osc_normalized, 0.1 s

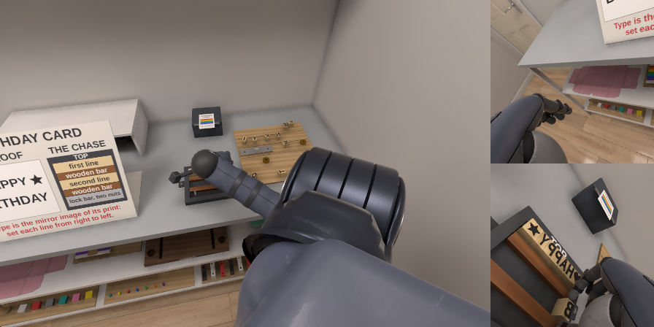R 397 -459 35, -23 -20 -95, 66 -75 0, 16, tips 15 26 124, 15 69 125, 7 45 62, -10 42 56, -22 41 51. L 611 228 99, 0 0 -100, -100 0 0, 96, tips 15 12 123, 21 -106 124, 4 -106 125, -13 -107 122, -28 -104 102. Base. Head -60 48. Camera 89 -68 654, 33 -58 -75, -87 -50 0

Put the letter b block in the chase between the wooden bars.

[0.000, 0.000, 0.005, 0.000, 0.000, 0.000, 0.59, 0.000, -0.015, -0.001, -0.004, 0.012, -0.001, 0.000, -0.003, 0.010, 0.000, 0.000, 0.000, 0.000, 0.000, 0.000, 0.000, 0.000, 0.000, 0.000, 0.000, 0.000, -1.00, 0.000, 0.000, 0.000, 0.000, 0.000, 0.000, 0.000, 0.000, 0.000, 0.000, 0.000, 0.000, 0.000, 0.000, 0.000, 0.000, 0.000, 0.000, 0.000, 0.000]
